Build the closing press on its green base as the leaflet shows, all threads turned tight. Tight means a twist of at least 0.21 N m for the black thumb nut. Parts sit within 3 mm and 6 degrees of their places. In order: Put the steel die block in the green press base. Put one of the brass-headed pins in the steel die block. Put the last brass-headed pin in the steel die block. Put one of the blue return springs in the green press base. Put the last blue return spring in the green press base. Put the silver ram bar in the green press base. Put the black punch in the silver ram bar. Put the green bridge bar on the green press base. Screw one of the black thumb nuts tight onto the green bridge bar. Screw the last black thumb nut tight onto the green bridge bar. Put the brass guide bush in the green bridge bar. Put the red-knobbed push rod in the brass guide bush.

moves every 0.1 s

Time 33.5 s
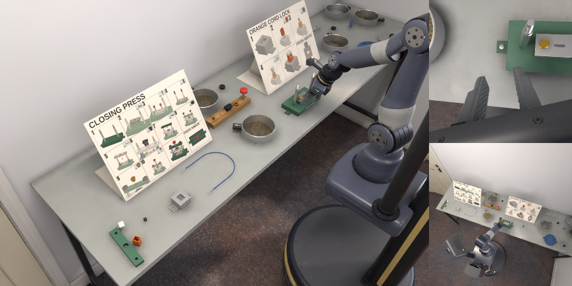C545 R585739558462590519543499590034e642629495

R463500465499495501500
R458499471499495501500
R454499478500495500500
R450499484500496500500
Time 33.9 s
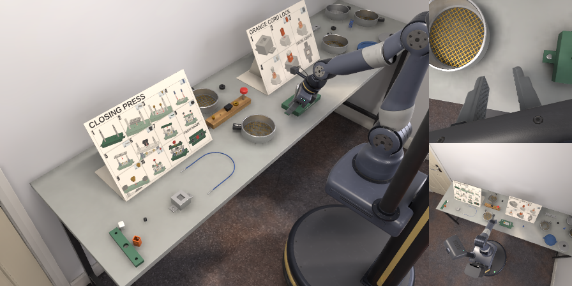C545 R567739545461590516536499593034e639629495

R449499491499496501500
R448499496499496501500
R448499500500496501500
R448499504500497501500
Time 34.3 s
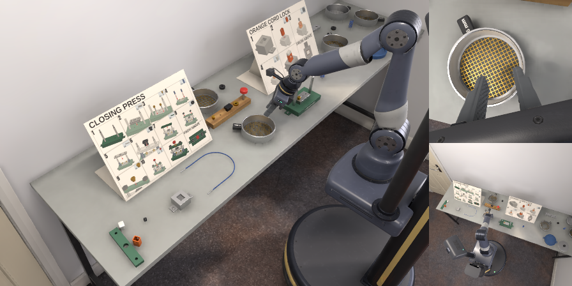C545 R544738542460590514531499595034e625631502

R448499507500497501500
R448499508500497501500
R449499509500497501500
R449500509500497501500
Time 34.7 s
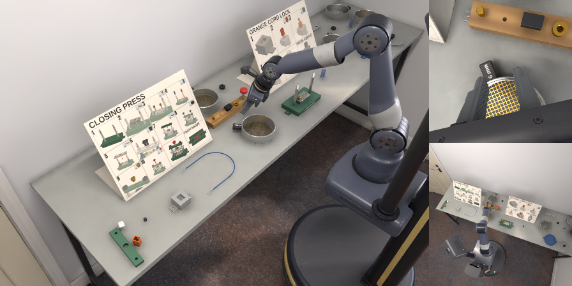C545 R521738546459590512526500596034e609638508

R450500509500498501500
R450502509500498501500
R453507508500497501500
R464512507
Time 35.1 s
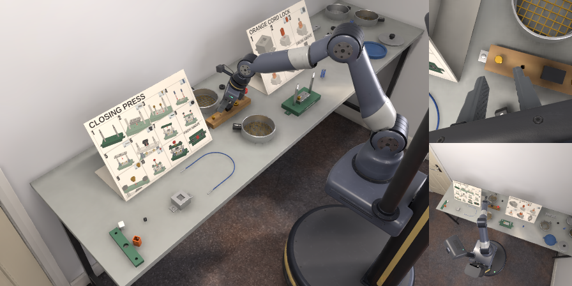C545 R500740549458590510523500597034e594648513

R480515504
R492512502
R499507500
R501503500
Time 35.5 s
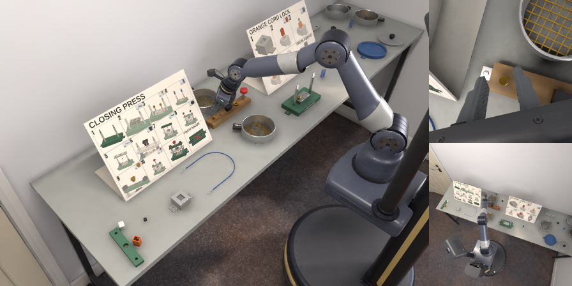C545 R494746551458590510522500597034e588653515

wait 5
R502499500
hold
R502499500
hold
hold
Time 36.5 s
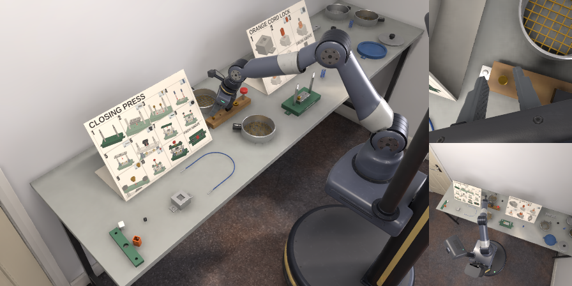C545 R494746551457590510522500597034e588653515

R501505500500499500494
R501512500
R501515500
R501512500
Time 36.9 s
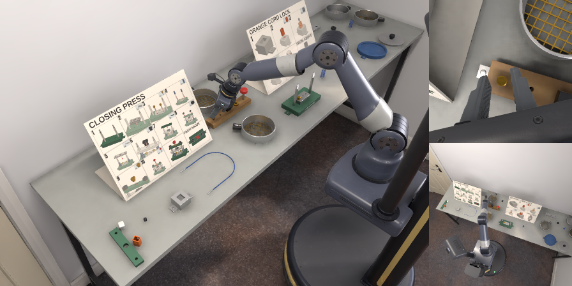C545 R494750551457590509521500598028e587655516

R501507499
R501503499
R501501500
hold
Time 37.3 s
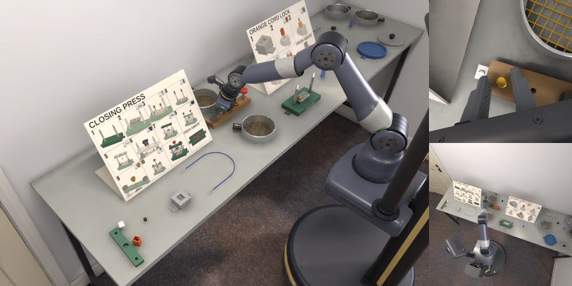C545 R494753551457590509521500598028e586656516

hold
hold
R501498500500500500493
hold
hold
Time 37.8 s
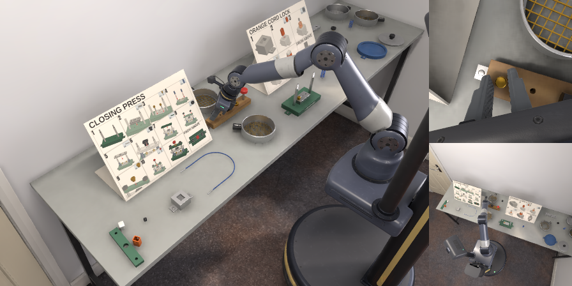C545 R494753551458590509521500598021e586656516

R502499500500500501493
hold
R501499500500500500495
hold
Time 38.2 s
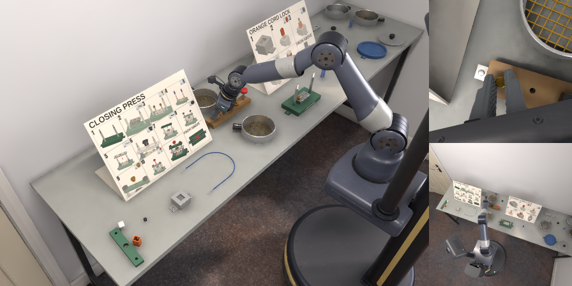C545 R494753551457590509521500598013e586656516

R501499500500500500495
R501493500
R501483500
R502472500502498500500
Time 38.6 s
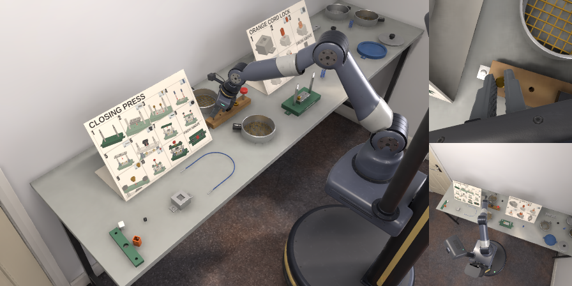C545 R494748551457590510521500598012e587654516

R504465501504493499500
R506469502506489499500
R507482503508485499500
R507493502508484498500
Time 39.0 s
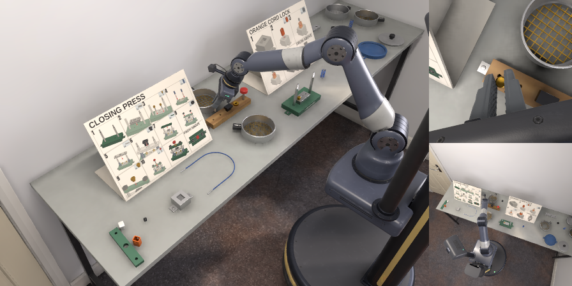C545 R496738551457590511503489599012e592650514

R507496502509484498500
R507497502509483498500
R507498503509483498500
R507498503509484498500
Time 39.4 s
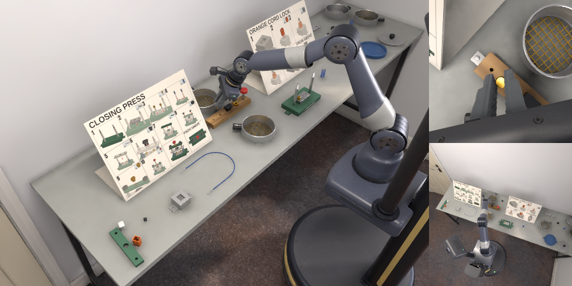C545 R499737552457590512477476595012e594648514

R507497502509484498500
R507497502509483498500
R507498503508484498500
R507498503508484498500
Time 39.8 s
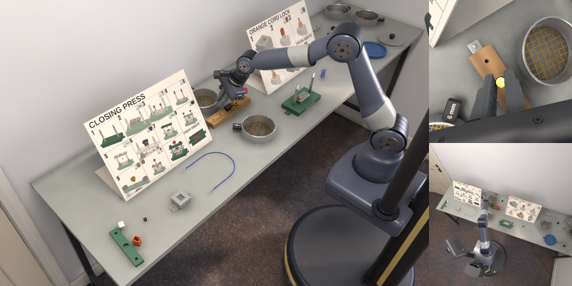C545 R501736553457589513455466582012e596647513

R506498502509484498500
R506498502509483498500
R507498502509483497500
R507497503509484497500
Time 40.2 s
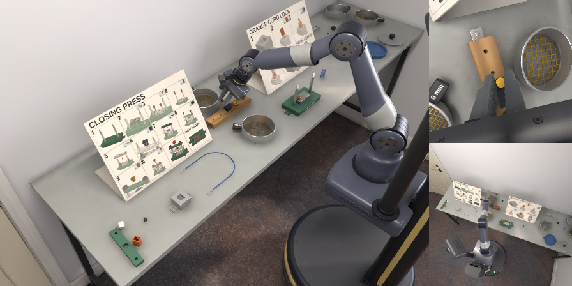C545 R504736554457589515434458562012e597645513

R507497502509484498500
R507498502509484498500
R507498502509484497500
R507497503509484497500
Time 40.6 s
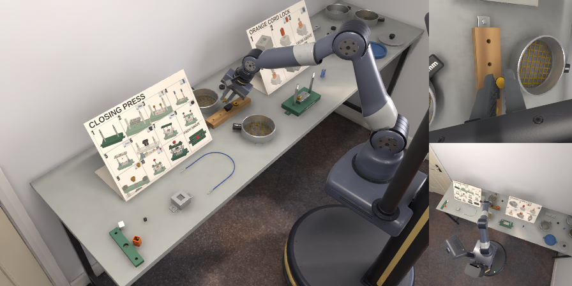C545 R506735555457589517420454538012e599644513

R507498503508484497500
R507498503508484497500
R506498502509484497500
R506497502509484497500
